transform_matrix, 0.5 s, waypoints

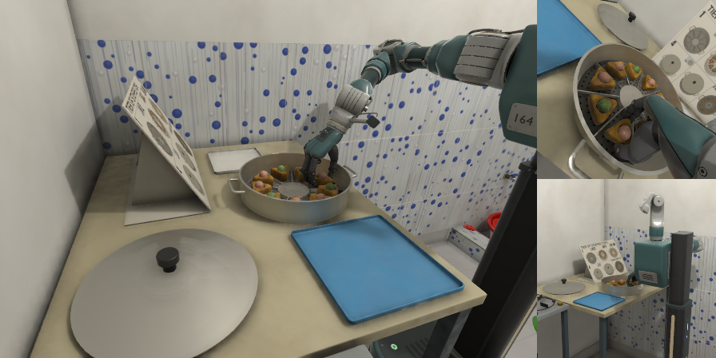R 364 -316 830, -9 -1 -100, 99 11 -9, 46, tips 15 16 124, 24 77 125, 6 77 125, -10 41 60, -22 40 55. Base. Camera 787 320 1194, -34 -83 -45, -93 37 3
matrix: -0.108 0.990 -0.091 0.364 0.994 0.107 -0.011 -0.316 -0.001 -0.092 -0.996 0.830; gripper: 0.046; thumb: 0.015 0.016 0.124; index: 0.024 0.077 0.125; middle: 0.006 0.077 0.125; ring: -0.010 0.041 0.060; little: -0.022 0.040 0.055
base: 0.000 0.000 0.000

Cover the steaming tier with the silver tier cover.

matrix: -0.108 0.990 -0.090 0.363 0.994 0.107 -0.011 -0.316 -0.001 -0.091 -0.996 0.927; gripper: 0.054; thumb: 0.015 0.013 0.124; index: 0.024 0.082 0.125; middle: 0.006 0.081 0.125; ring: -0.010 0.041 0.064; little: -0.022 0.040 0.058
